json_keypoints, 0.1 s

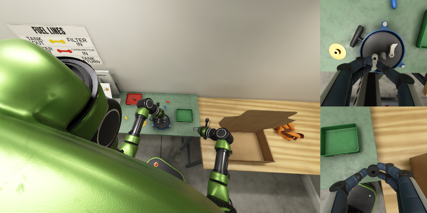R 494 -44 74, 43 18 -88, 46 -89 4, 18, tips 0 -21 145, 12 15 146, -12 14 146. L 375 245 82, 1 0 -100, 45 -89 1, 8, tips 0 14 145, 12 -11 146, -12 -11 147. Base. Head 33 61. Camera 86 36 954, 40 26 -88, 55 -83 0
{"right": {"points": [442.4, -65.8, 180.0, 485.6, -27.1, 73.2, 503.2, -61.3, 74.8], "thumb": [0.0, -20.6, 145.0], "index": [11.5, 15.4, 146.1], "middle": [-11.5, 14.5, 146.3]}, "left": {"points": [374.6, 245.7, 201.8, 381.8, 232.8, 81.9, 369.2, 257.7, 81.7], "thumb": [0.0, 14.2, 144.6], "index": [11.5, -10.6, 146.4], "middle": [-11.5, -11.0, 146.5]}, "base": [0.0, 0.0, 0.000], "head": [0.584, 1.073]}

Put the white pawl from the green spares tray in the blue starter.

{"right": {"points": [442.4, -65.9, 180.0, 489.0, -33.9, 73.5, 499.7, -54.7, 74.5], "thumb": [0.0, -10.5, 141.9], "index": [11.5, 6.8, 143.0], "middle": [-11.5, 5.7, 143.4]}, "left": {"points": [374.1, 245.6, 189.8, 379.0, 236.5, 69.9, 369.8, 254.2, 69.8], "thumb": [0.0, 4.9, 141.3], "index": [11.5, -3.6, 143.8], "middle": [-11.5, -1.2, 142.6]}, "base": [0.1, 0.0, 0.000]}
